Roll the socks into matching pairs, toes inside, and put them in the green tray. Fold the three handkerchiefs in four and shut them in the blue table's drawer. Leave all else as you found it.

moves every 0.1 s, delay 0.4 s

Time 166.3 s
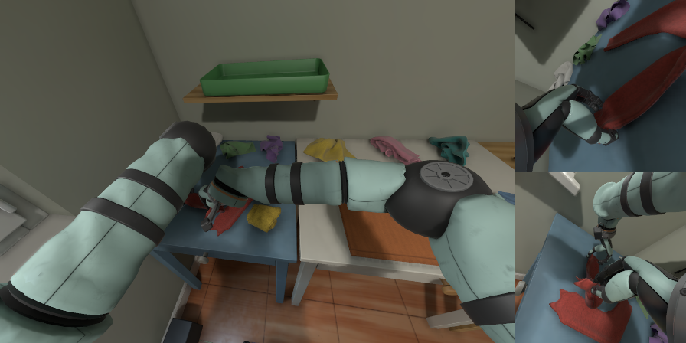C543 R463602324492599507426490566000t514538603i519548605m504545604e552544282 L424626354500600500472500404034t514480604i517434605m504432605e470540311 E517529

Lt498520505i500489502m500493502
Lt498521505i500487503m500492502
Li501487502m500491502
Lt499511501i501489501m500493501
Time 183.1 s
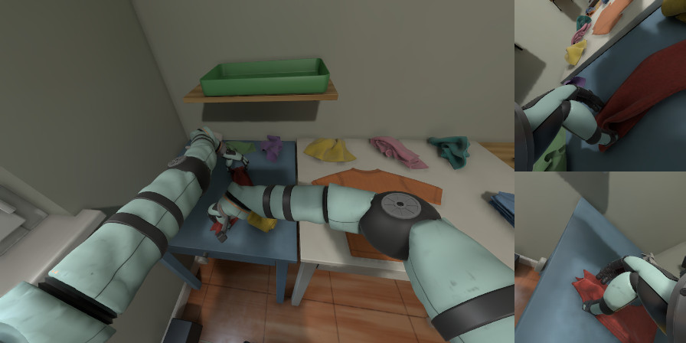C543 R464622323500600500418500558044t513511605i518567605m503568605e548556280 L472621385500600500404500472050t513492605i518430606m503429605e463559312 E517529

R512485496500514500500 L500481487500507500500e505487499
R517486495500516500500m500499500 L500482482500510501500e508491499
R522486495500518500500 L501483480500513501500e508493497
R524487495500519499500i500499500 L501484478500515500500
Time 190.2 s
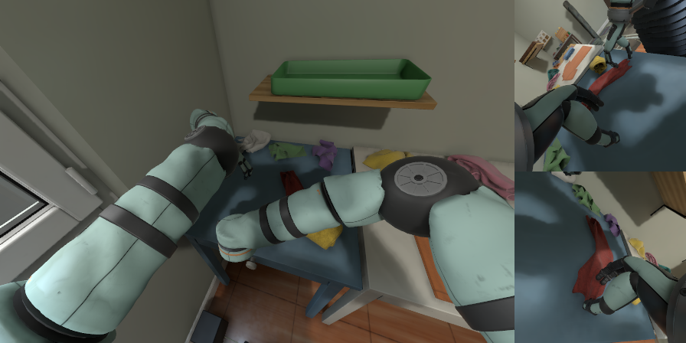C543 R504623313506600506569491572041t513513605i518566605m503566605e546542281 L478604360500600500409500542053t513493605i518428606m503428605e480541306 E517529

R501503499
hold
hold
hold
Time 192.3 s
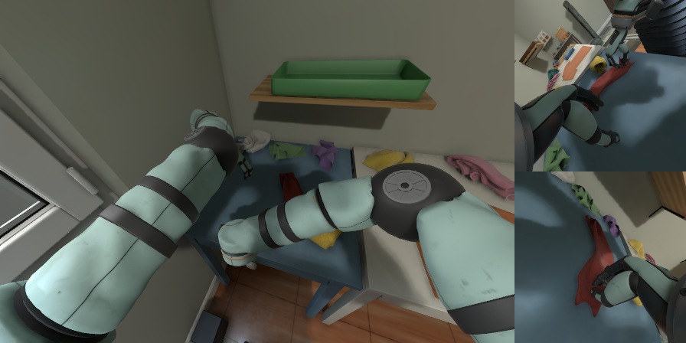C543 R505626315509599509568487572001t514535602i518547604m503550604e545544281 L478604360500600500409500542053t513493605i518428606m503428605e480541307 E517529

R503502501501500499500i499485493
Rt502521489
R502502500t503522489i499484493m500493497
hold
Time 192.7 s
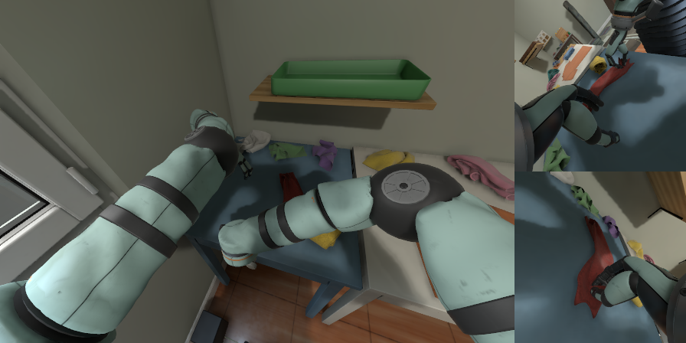C543 R505626315510599510568486572000t514536601i517546603m504548603e545544281 L478604360500600500409500542053t513493605i518428606m503428605e480541307 E517529

Rm500492497
R501502500t502522488
Rm500491496
R501501500t502520490i494486494m500492497
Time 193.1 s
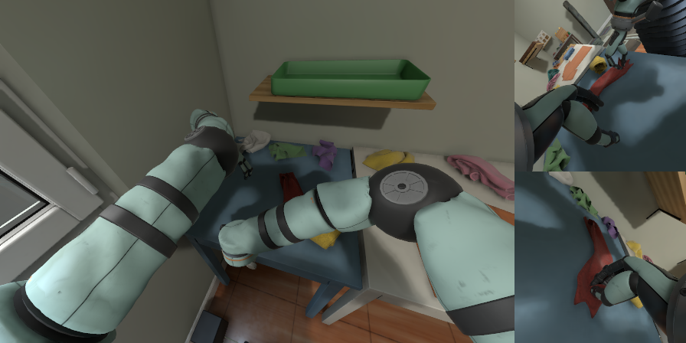C543 R506626315511599511568484572000t515537601i522545604m504547604e544544281 L478604360500600500409500543053t513493605i518428606m503428605e480541307 E517529

R501499500t501514494i495490496m500494498
R501497499t501511495i495492497m500495498
R501494498t501507497i494496498m501497499e503501501
R500493498t501498501i497500500m501499500
R500494498t501487503i499509501m501506500
R499495497t502490503i499505501m500502500
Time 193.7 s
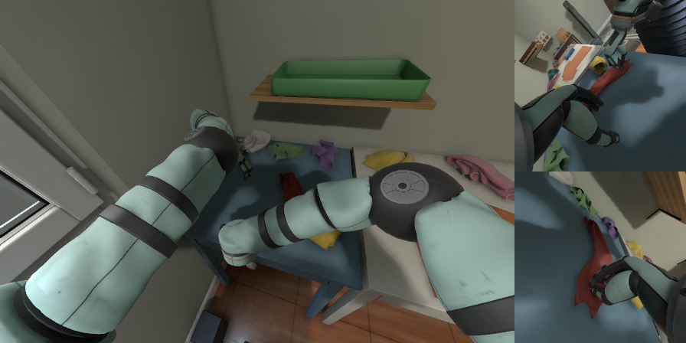C543 R506626315511599511568485572000t513539602i522543604m503547605e544543281 L478604360500600500409500542053t513493605i518428606m503428605e480541307 E517529

R499496497t501485502i499511500m500508500
R499496498t500495501i499503500m500502500
R499496498t500493500i500507500m500506500
R499497498t500499500i500501500m500501500
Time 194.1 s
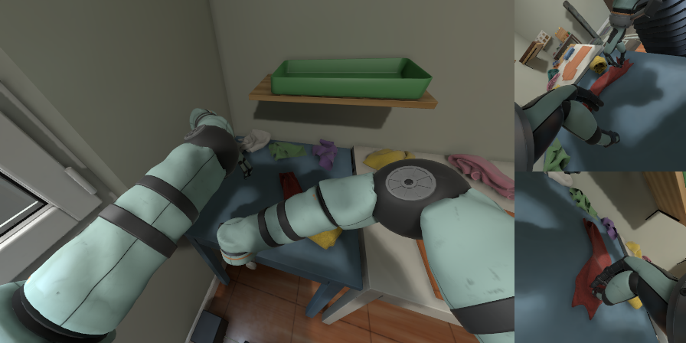C543 R505623315511599511568485572004t512533603i518548605m504550605e545542280 L478603360500600500409500542053t513493605i518428606m503428605e480541306 E517529

R499497498t500494500i500506500m500507500
R499497498t500498500i500501500m500502500
R500497498t500493500i500506500m500506500
R500498498t500498500i500501500m500501500
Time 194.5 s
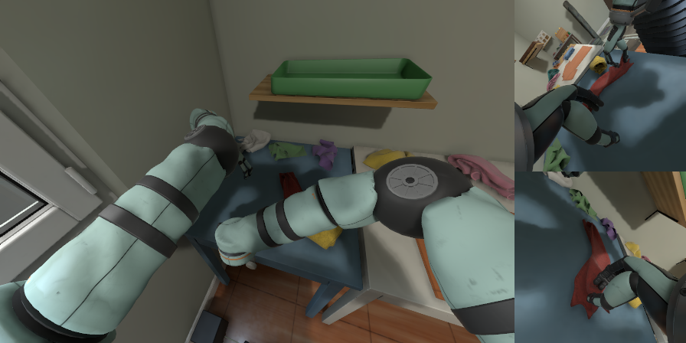C543 R505622314511599511568485572020t513523605i517555605m504555605e544541280 L478604360500600500409500542053t513493605i518428606m503428605e480541306 E517529

R500498498t500494500i500507500m500506500
Rt500493500i500507500m500507500
hold
hold
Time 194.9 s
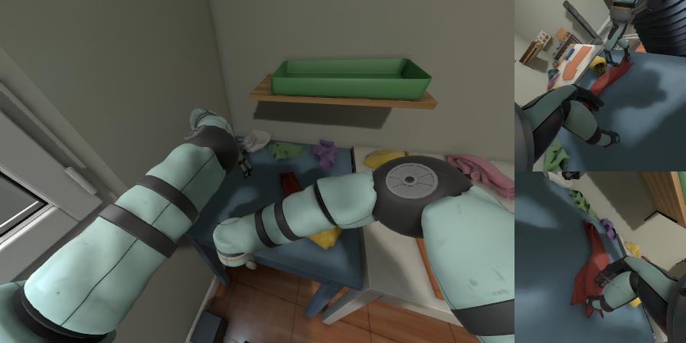C543 R504622314511599511568485572029t513519605i517560605m504560605e544541280 L478604360500600500409500542053t513493605i518428606m503428605e480541306 E517529

hold
hold
hold
hold
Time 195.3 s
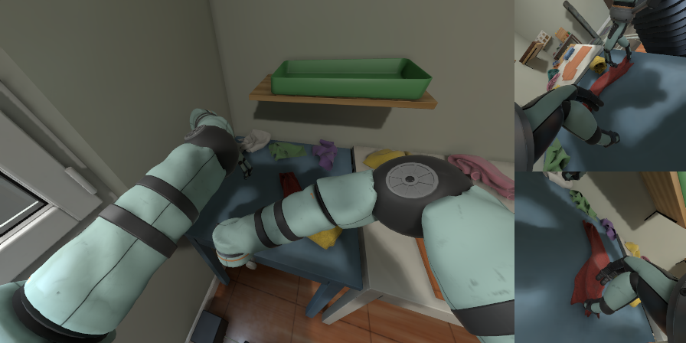C543 R504622313511599511568485572043t512512605i517567605m504567605e544541280 L478604360500600500409500542053t513493605i518428606m503428605e480541306 E517529

hold
hold
R500499500
hold
R500498499
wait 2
R501500499
R501502499
R500503499
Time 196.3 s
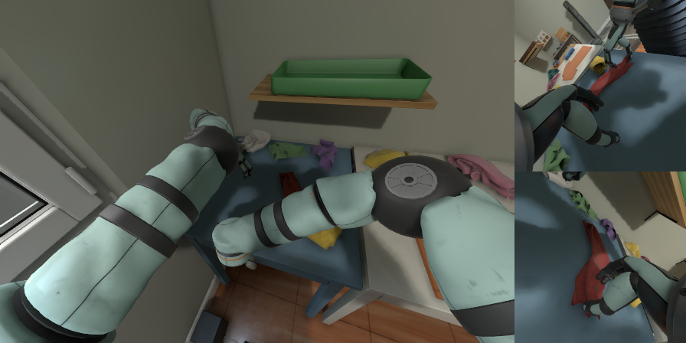C543 R504622314511599511568485572044t512511605i517567605m504567605e544541280 L478604360500600500409500542053t513493605i518428606m503428605e480541306 E517529

R500504499
R500505499500500501500
R500505499499500501500
R500504499
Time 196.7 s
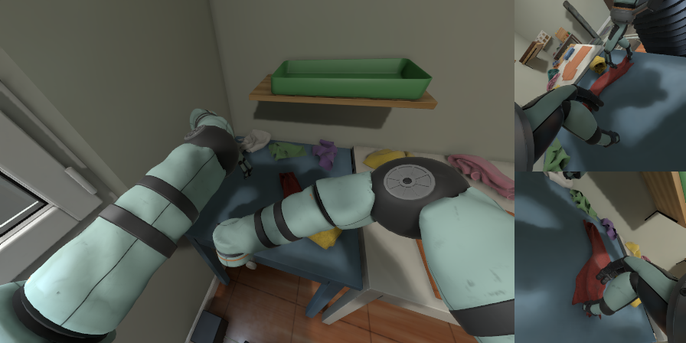C543 R504623314511599511568485572044t512511605i517567605m504567605e544542280 L478604360500600500409500542053t513493605i518428606m503428605e480541306 E517529

R500502499
hold
hold
R501502499t501499500
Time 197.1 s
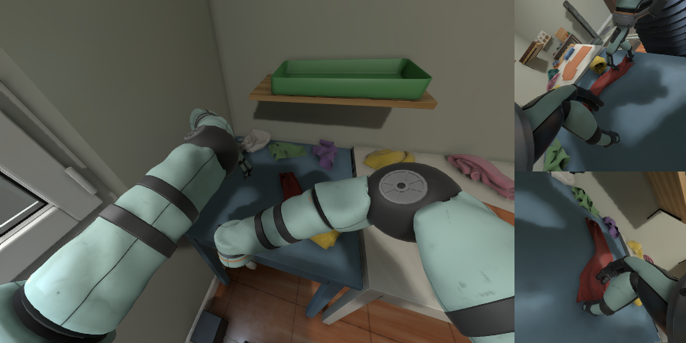C543 R504625314510599510568486572043t512512605i517567605m504568605e544543280 L478604360500600500409500542053t513493605i518428606m503428605e480541306 E517529

hold
Rt501501500i500498500m500497500
R501502500501500499500t501506500i500497500m500498500
R502502500502500498500t501513498i500492499m500496499
Rt502525494i500485497m500493498
R503502501502500498500t503534489i500480495m500489497
R502500501503500498500t503526490i500483495m500489497
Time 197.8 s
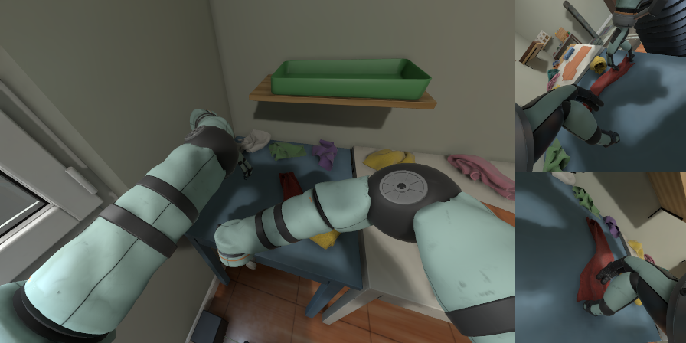C543 R504625314509599510568487572042t512512604i517567605m504566605e544544281 L478604360500600500409500542053t513493605i518428606m503428605e480541307 E517529

R502499500503501498500t502514495m500492499
R502499499502500498500t500504500i499493499
R501499499501500498500t500501501i499494499m500497501
R501499500501500499500t500500502i499495500
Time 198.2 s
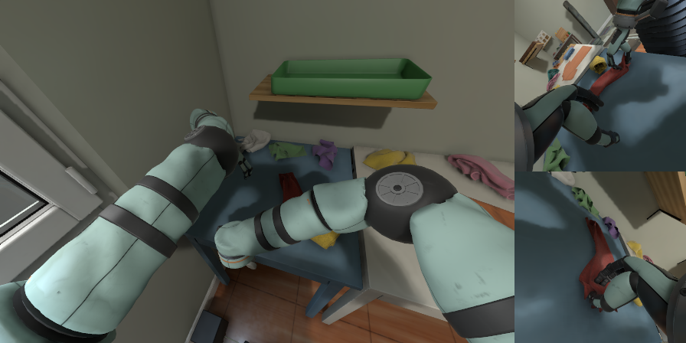C543 R504626314512599512568483572005t514537598i518552602m504558603e542544280 L478604360500600500409500542053t513493605i518428606m503428605e480541306 E517529

R502499500502500499500t500499502i500496500
R503499500502500498500t500499502i500497500e501506500
R502500500i500497500e502507500
R502500500501500499500m500499501e501505500
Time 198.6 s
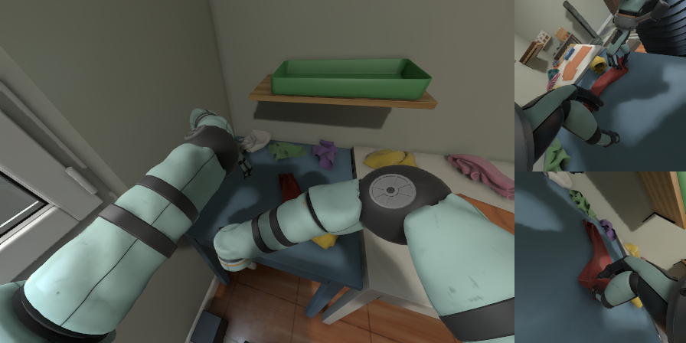C543 R505626315514598515568479571003t514537600i517551603m504553603e541544280 L478603360500600500409500542053t513493605i518428606m503428605e480541306 E517529

R502500500502500499500t500502499i500497499m500498500
R502500500t500507497i500494498m500496499
R502500501501500499500t501509497i500493498m500496499
R502500501501500499500t502516492i500488495m500494498
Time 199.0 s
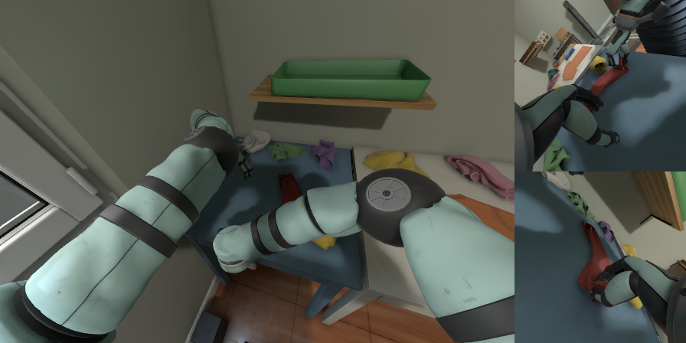C543 R505626316516597517567477570004t514535602i517549604m504552603e541545280 L478604360500600500409500542053t513493605i518428606m503428605e480541307 E517529

R502500500501500499500t502520490i499486494m500493498e502507501
Rt502522488i499484492m500492497
hold
R502501500501500499500t503523488i499483492m501492497
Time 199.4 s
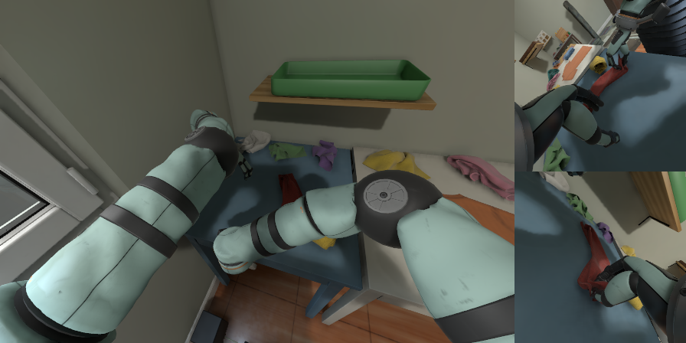C543 R506627316518597519567474570002t514535602i517549604m503550604e540546280 L478604360500600500409500542053t513493605i518428606m503428605e480541307 E517529

hold
R501501500501500499500
R502501500t502523487i495484493m500492496e503507501
Rt502524487m500491496
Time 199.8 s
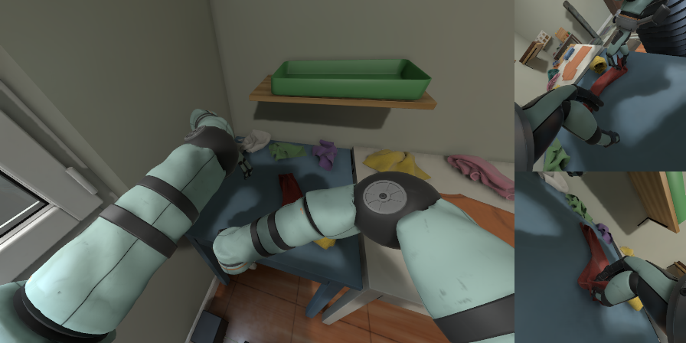C543 R506626316519596520566473570000t514536602i519548604m503548604e540546280 L478604360500600500409500542053t513493605i518428606m503428605e480541307 E517529

hold
Ri501482492
hold
hold
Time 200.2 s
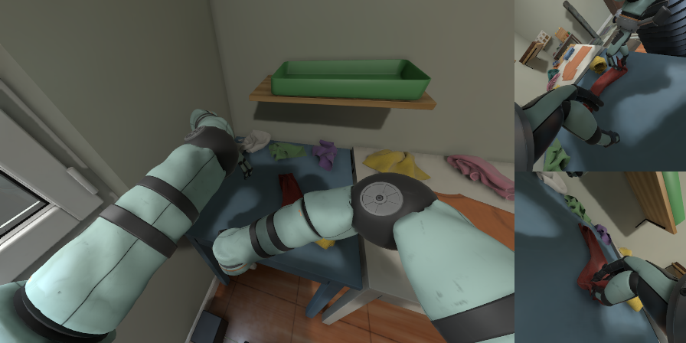C543 R506626317520596521566471569000t513537602i518548604m503548604e540547280 L478604360500600500409500542053t513493605i518428606m503428605e480541307 E517529

Ri499481491
Rt503524487
R499499500499500501500
R498496500497500503500
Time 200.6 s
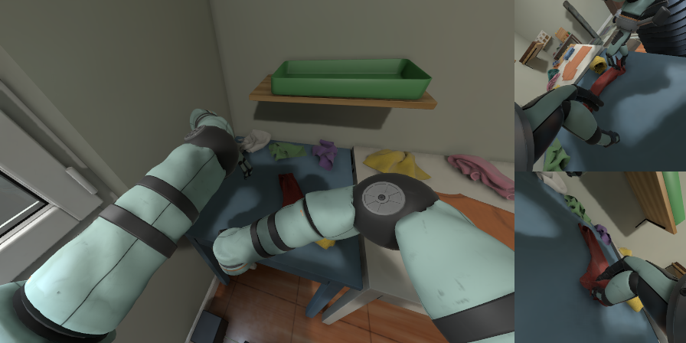C543 R506626316520596521566471569000t514537602i518548605m503547604e540547280 L478604360500600500409500542053t513493605i518428606m503428605e480541307 E517529

R497493500495500506500m501492497e508493501
R496489499492500508500e511490502
R495487497491500509500
R495489495490500510500t503525486i498480491m500492496
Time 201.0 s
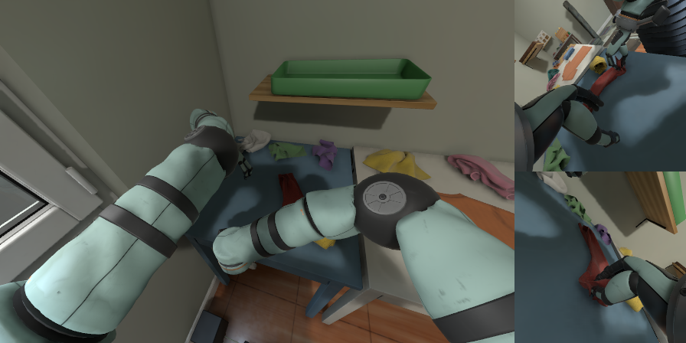C543 R506625316519596519566473570000t514537602i518548605m503547604e541547280 L478604360500600500409500542053t513493605i518428606m503428605e480541306 E517529

R496491495489500510500
R497492496489500511500
R500490498489500511500m500492496
R504487502489500511500
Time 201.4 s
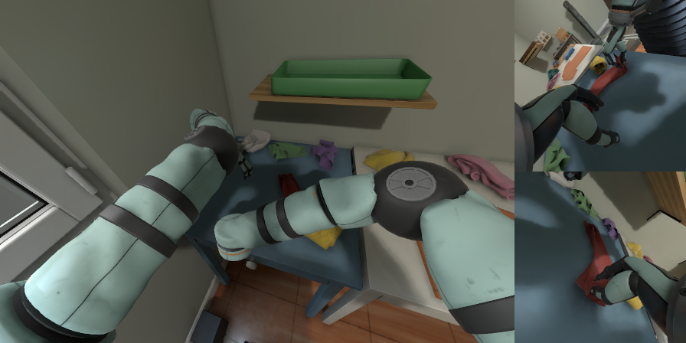C543 R503621315506600506569492572000t514537603i518548605m504546604e547543281 L478604360500600500409500543053t513493605i518428606m503428605e480541306 E517529

R507487506489500511500
R509487508489500511500t503526485i498480490m501492496
R511490509489500511500
R512494510489500511500
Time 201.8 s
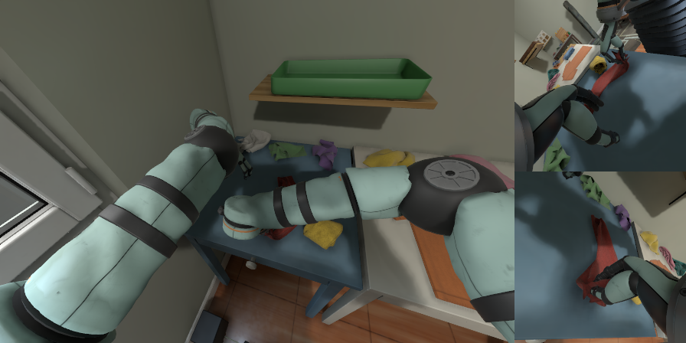C543 R502618314492599491568512572000t514536603i518547605m503545604e554543282 L478604360500600500409500542053t513493605i518428606m503428605e480541306 E517529

R512498510489500510500
R512499511490500510500
R512498512490500510500
R512499511491500509500
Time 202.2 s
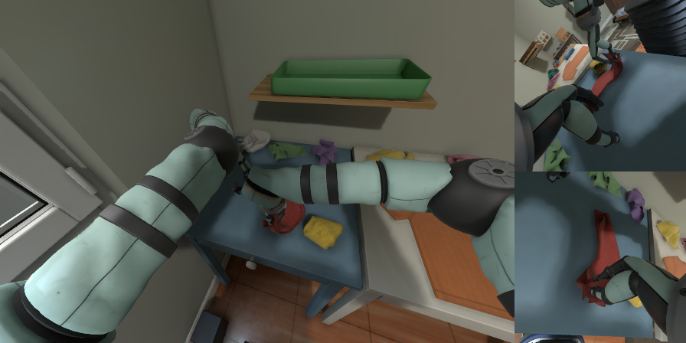C543 R506614318473592472564538567000t514536603i518547605m504545604e567545281 L477604360500600500409500542053t513493605i518428606m503428605e480541306 E517529

R512500510492500508500
R511502510492500508500
R511505510493500507500
R511508509494500507500
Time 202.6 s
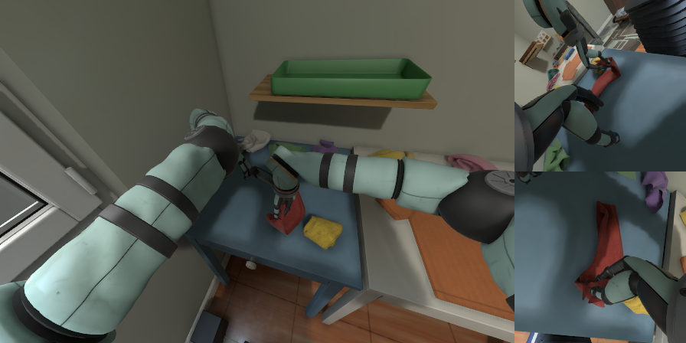C543 R511613323461582459557557560000t514536603i518547605m504545604e572550280 L477604360500600500409500542053t513493605i518428606m503428605e480541306 E517529

R510509508494501506500
R509510507495501505500
R507508506496500504500
R505505504497500503500
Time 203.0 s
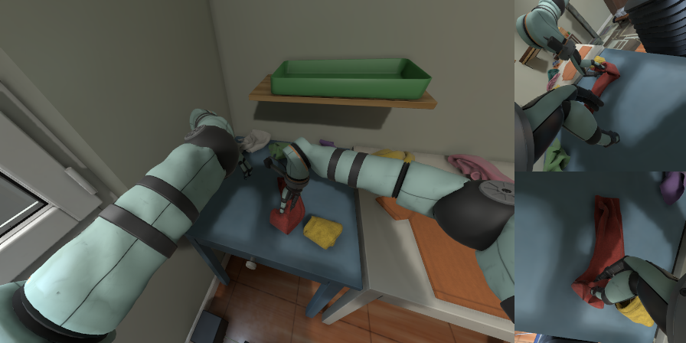C543 R515616328452572450549570552000t514536603i518547605m504545604e572554280 L477604360500600500409500542053t513493605i518428606m503428605e480541306 E517529

R503502501
R501500499500500501500
hold
hold
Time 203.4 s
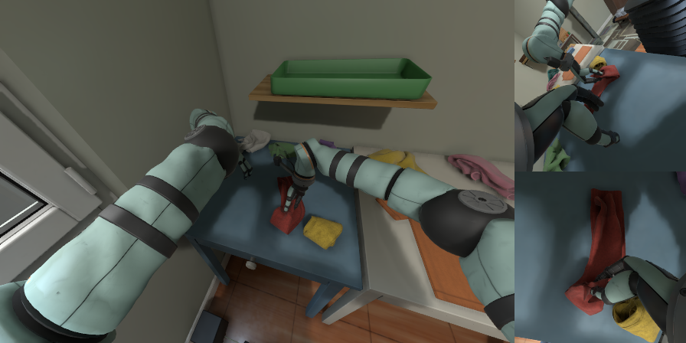C543 R518620331447565445545576546000t514536603i518547605m504545604e569558280 L477604360500600500409500542053t513493605i518428606m503428605e480541306 E517529

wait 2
Rt503523488i499483492m500493497
R501498498t501512495i499490496m500497499
R501497498t500496501i500501500m499504501
R501497499t499494501i502501500
R501497499t499488501i501506500m499509501
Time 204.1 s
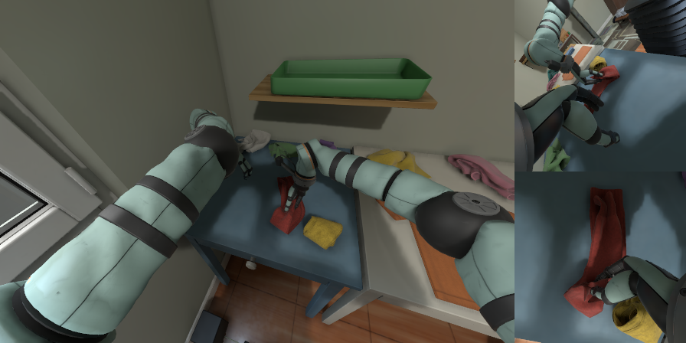C543 R518620331447564445544577546000t514536603i518547605m504545604e569559280 L477604360500600500409500542053t513493605i518428606m503428605e480541306 E517529

R501496499t499490501m500506501
R501496499i500506500m500506500
R502496500t500498500i500502500m500501500
R504496501500500499500t500497500i500503500m500503500
